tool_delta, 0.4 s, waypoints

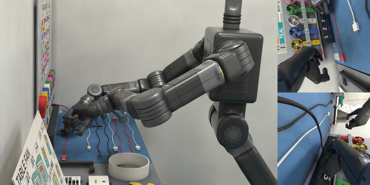R -292 578 1654, -75 64 -14, 18 0 -98, 5, tips 19 33 106, 18 60 108, 6 45 62, -11 43 55, -22 42 50. L -222 501 1401, -51 64 -57, 75 0 -67, 14, tips 17 -26 107, 17 -68 108, 6 -43 74, -10 -40 66, -22 -39 59. Base. Camera 601, 1 23 97, 100 -6 0

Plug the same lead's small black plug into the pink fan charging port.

R493499506502500497495t501512494i502490495m500500500r500500500l501500500 L500500500500500500501t500501500i500500500m500500500r500500500l500500500 B500500500
